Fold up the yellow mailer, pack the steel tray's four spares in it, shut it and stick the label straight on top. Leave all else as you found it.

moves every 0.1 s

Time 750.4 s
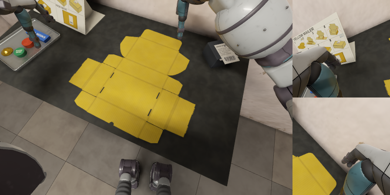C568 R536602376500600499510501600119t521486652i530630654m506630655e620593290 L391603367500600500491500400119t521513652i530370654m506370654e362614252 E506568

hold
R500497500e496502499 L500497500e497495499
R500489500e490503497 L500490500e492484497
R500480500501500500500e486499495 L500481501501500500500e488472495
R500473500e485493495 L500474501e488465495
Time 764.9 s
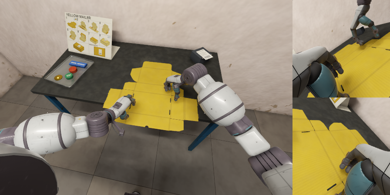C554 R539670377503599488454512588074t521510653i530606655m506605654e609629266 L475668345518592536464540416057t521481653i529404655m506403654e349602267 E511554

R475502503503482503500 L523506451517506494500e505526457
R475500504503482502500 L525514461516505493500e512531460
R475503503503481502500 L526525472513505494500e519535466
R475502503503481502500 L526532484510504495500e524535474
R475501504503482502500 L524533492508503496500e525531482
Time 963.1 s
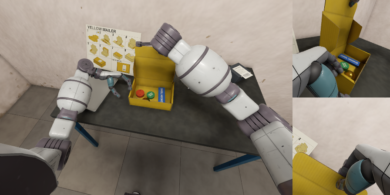C554 R519607402507592538516461591000t521548653i529565655m506566653e601609297 L464662377547570447423504437062t522483653i529400655m506401654e406642282 E511554

R499511492519500496500t504534485e512518477
R500513493519500496500i499474488e510518476
R500515494519500496500e509518476
R500517494519500496500e507519476 Li496501500
R500518495520500496500e506518476
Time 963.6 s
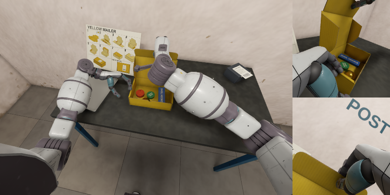C554 R518609397512573567513432572000t522549653i530566656m506567654e605618286 L464662377547571447423504436062t522483653i529400654m506401654e406642282 E511554

R500520497520501496500e504517478
R501521499519501496500 Li496502501m499496502
R501523500519500496500
R501526502519500496500
R501523503514500496500
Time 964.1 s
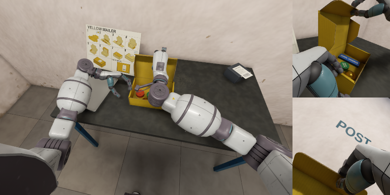C554 R518614395515547587509412546000t522549653i530566656m506567654e605626275 L464662377547570447423504436062t522483653i529400655m505401655e406642282 E511554

R501515504 Li497502500
hold
Lm500495500
Rt504532486i499475489 Li497501499
R502507501t502516494i499488495m500496498
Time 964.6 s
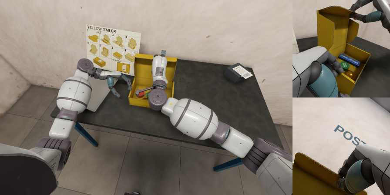C554 R518618395516538591507408538000t522549653i529566656m506567654e605627274 L464662377547570447423504436062t522483653i529401655m505401655e406642282 E511554

R503508498t500500499i501500500m500500501
R503511496498501500500t500499500i501501500m500501500e504500496
R503513498496501500500m500501500
R502514500495500501500t499500500i500500499m500501499 Lm500496500
R501516500494500501500t500499500i499500499m500501499 Li497502500
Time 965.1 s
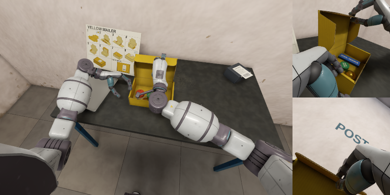C554 R518622392515542589508409542003t522547653i530570656m506570654e606628272 L464662377547571447423504436062t522483653i530400654m506401654e406642282 E511554

R501516500494500501500t500495499i499504499m500504499
R501515500493500501500t500491499i499511499m500509500 Li497502500
R502515501492500501500t500487499i500514498m500513500
R502515502492500502500t500487500i500513497m500515500
R501515502492501502500t500489500i500513496m500515499 Li497503501
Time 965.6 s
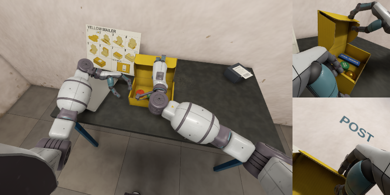C554 R518628391514552584509415552035t522532653i530587654m506589654e606629271 L464662377547571447423504436062t522483653i530400654m506401654e406642282 E511554

R501515503491501501500t500491501i500512497m499514499e500499502
R501515504491500501500t500493501i500510498m499511499e501498503
R501513504492500502500i500506500e501498503 Lm500496501
R501513504492500502500t500498500i500501501m500501500e500500502
R502512505493500501500i500497502m500495501e499499502
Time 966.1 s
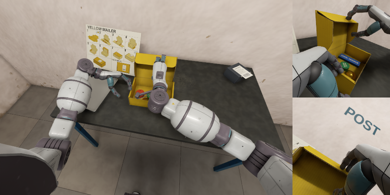C554 R518632391514562577511422561061t521524653i529603652m506608653e606628272 L464662378547570447423504436062t522483653i530401655m506400654e406642282 E511554

R502513504494500501500i500493502 Li496502499m500497501
Ri500489502m500489501
Ri500485501m500485500
Ri500482501m500481499
Ri501481500m500478498 Lm500498501
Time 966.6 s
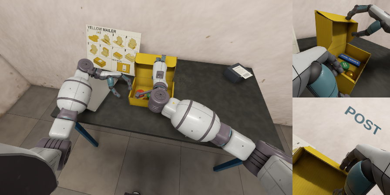C554 R518632392513563577511422562061t521524653i529603655m506608655e606628272 L464662378547571447423504436062t522483653i530400655m506400655e406642283 E511554

Ri501480499m500477497
R502515506i501480498m500476496
Ri500480498m500476496
Ri500480497m500475495 Lm501499501
Ri500480497m501475495
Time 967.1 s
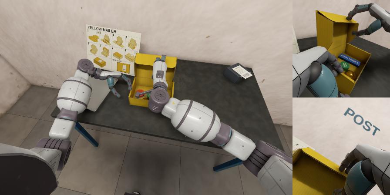C554 R518631392513561578511421560053t521524653i530595655m505600655e606628273 L464662378547571448423504436063t522483653i530400654m505400655e406642283 E511554

Ri500480497m501475494
Rm501475494 Lm501499500
R502519506t500497500i500485497m500479494 Li497504500
R500506502487500502500t500493500i500490498m500483495
R497488498480500503500t500490500i501495499m500488496e500490516 Lm501499500
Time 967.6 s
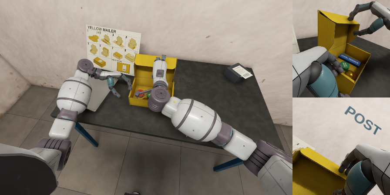C554 R518629390513567574512425566050t521520653i530589654m505592653e606628273 L464662378548570447423504436062t522483653i530400654m506400655e406642282 E511554

R496476499479499504500t500489500i501502500m501496497e499484523
R496469503483499504500t500488500i501513501m501504500e498482524 Li496504500
R497467509484498505500t500488500i500522501m501518502e495480527 Lm500498500
R496469515483498506500t500488500i499523500m500522503e492478530 Lm500497500
R492475521483497508500t500490500i499518500m499525502
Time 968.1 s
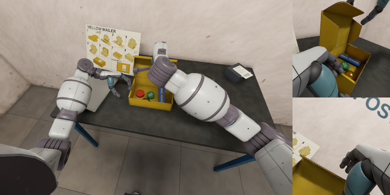C554 R515613391504586551515449585086t521502653i530612655m506607654e604619285 L464662377547571447423503436060t522483653i530402655m506402654e406642282 E511554

R487484525484497509500t500494500 Lm500496501
R483494522484497510500m500507500 Li496502500m500496501
R480497519485497511500m500502500
R479502519485497512500 Lm500495501
R479508522485497513500e477494517 Li496502500
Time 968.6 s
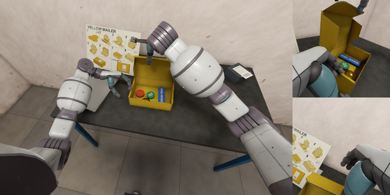C554 R506610400486595527517475595099t521498653i530618655m506618654e593613298 L464662377547571447423503436061t522483653i530402655m506402655e406642282 E511554

R479515522485498513500e478497514
R481519520486499512500e477500510
R483524515487500512500e479505505 Li496501499m500495500
R485527511488500512500
R488531501497500510500
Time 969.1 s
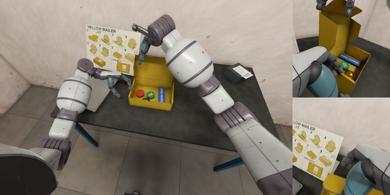C554 R494620407463593501517506598100t521498653i530618655m506618654e582613302 L464662377547571447423504436061t522483653i530401654m506401654e406642282 E511554

R492531492508501506500 Li497501500
R496523490510501503500
R499510495
hold
hold
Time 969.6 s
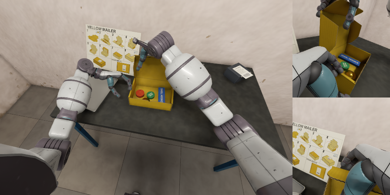C554 R492627404459591510517497598100t521498653i530618655m506618654e583622294 L464662377547571447423503436062t522483653i530401654m506401654e406642282 E511554

R500504501500500500500
hold
R500502497
R499500488 Li497501501
R497498478498500500500
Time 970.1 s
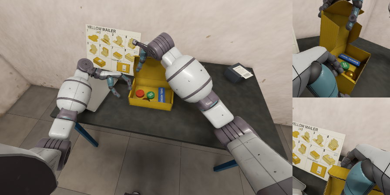C554 R491626400459591511517496598100t521498653i530618655m506618654e583623293 L464662377547570447423504436062t522483653i530401655m506401654e406642282 E511554

R496498475496500501500
R496498475495500501500e504503494 Lm500496501
R496500476494500501500e503502496
R496501476493500501500e501503496
R495504475492500501500m500499500e499505495 Lm500497501
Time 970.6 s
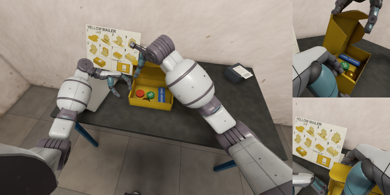C554 R489625386458590502518506598100t521498653i530618655m506620654e585625289 L464662377547570447423504436062t522483653i530402655m506400655e406642282 E511554

R495506475492500501500e499505494
R495509476491499502500m500497500
R496515479490499502500 Li496500499
R496526485486500502500m500496500 Li496499499
R497529492486500502500e500501500
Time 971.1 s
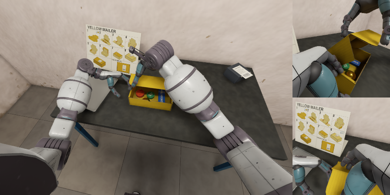C554 R487633375455588486517524595100t521498653i530618655m506618654e583629286 L464662378547571447423504436062t522483653i530401654m506400655e406642282 E511554

R499518498491500502500e505497503
R501506501
Rm499499501 Lm500498500
hold
R500503501501500499500t500502500i500498500m499496501
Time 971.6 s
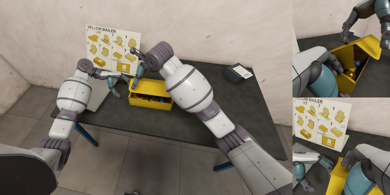C554 R487635374454587482517528594099t521498653i530618655m506617655e585628286 L464662377547571447423504436062t522483653i530401654m506400654e406642282 E511554

R499506500506500499500t500506500i500495500m500493500
R498509499510500498500t500509500i500491500m500490500
R499510498513500498500t500511500i500490500m500488500
R499510499513500498500t500511500i500489500m500488500 Lm500498501
R499510499513500498500t500510500i500489500m500501500
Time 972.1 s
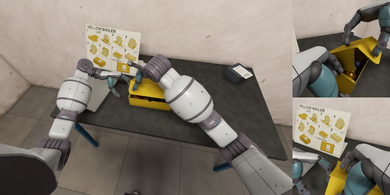C554 R486639373457590498517511598076t521510653i530606655m506607655e588631280 L464662377547571447423504436062t522483653i530401654m506400654e406642282 E511554

R500508500512500498500t500504500i500496500m500500499 Li496500501
R500508500513500498500m500499499
R500508500514500498500t500503500i500499500m500493500 Lm500499501
R500509500514500498500t500504500m500494500e507508482
R501509501514500497500i500497500m500496500e507507483
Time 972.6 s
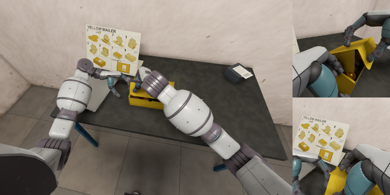C554 R486643374461590521517484597065t522515653i530600655m506602654e591636272 L464662377547570447423504436062t522483653i530401655m506400655e406642282 E511554

R501510502514500497500t500505500i500497500m500497500e505508483 Lm500499500
R500510504512500498500t499505500i500497500m500497500e503508484 Li497499500
R501509505510500499500i500497500m500497500
R501508507507500499500t499505500i500497500m500497500
R501508508504500499500 Li497498500
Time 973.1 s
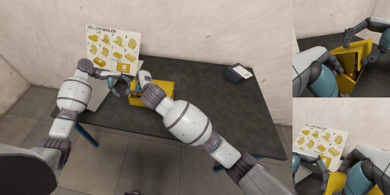C554 R486646375464586536516467593058t522518654i530596655m506598654e592639265 L464662378547570447423504436062t522483653i530401655m506400655e406642282 E511554

R502507508503501500500
Rt499501500i500501500 Lm500499499
hold
Li497498499
hold
R500503503t498503499
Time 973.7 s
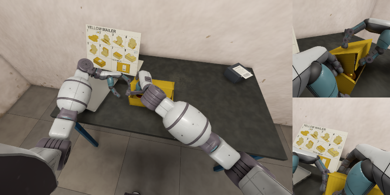C554 R487647376464585538517466593059t522517654i530596655m506597654e592640264 L464662377547571447423504436062t522483653i530401654m506400654e406642282 E511554

R499506502503500499500
R499509501506500499500 Lm500500501
R500511499507500498500t499504500 Li497499501
R500512498507501498500
R499513498506501499500t499505500 Lm500501501
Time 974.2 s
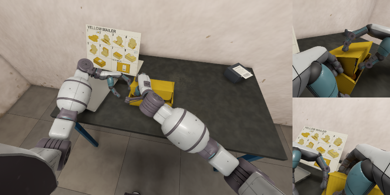C554 R486651375466582546516457589058t521518653i530596655m506597654e591642259 L464662378547571447423504436062t522483653i530401654m506400654e406642282 E511554

R499513498506500499500e500506488
R500511498t499505500
R500508497501500500500
R500503494494500501500
R499502491488500502500
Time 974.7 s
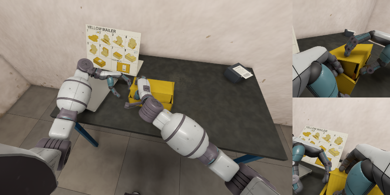C554 R485654372466582547516456588059t521519653i530596655m506602655e591644255 L464662377547571447423504436061t522483653i530401655m506401655e406642282 E511554

R498505490485500503500m499494500
R497509490485500503500t500501500m499493499
R498511492487500502500t501498500m499493499e501496508
R499512495488500502500t501497500m500494499 Li496498500
R500514497489500502500m500495499
